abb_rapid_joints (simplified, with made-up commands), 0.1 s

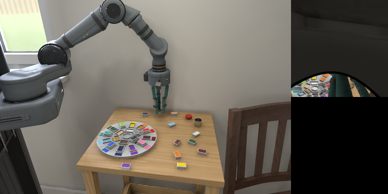R joints -51 56 51 89 -12 46 -129, 582 85 39, 0 0 -100, 93 38 0, 23. Torso joints 761. Base. Camera 307 -753 500, 22 89 -41, 97 -26 -4
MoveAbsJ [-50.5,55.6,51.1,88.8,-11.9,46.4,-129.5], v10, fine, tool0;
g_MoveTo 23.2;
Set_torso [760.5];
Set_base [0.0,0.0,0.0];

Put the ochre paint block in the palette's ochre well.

MoveAbsJ [-54.1,62.8,45.9,96.0,-12.0,44.7,-115.7], v300, fine, tool0;
g_MoveTo 19.6;
Set_base [0.0,-0.1,0.0];
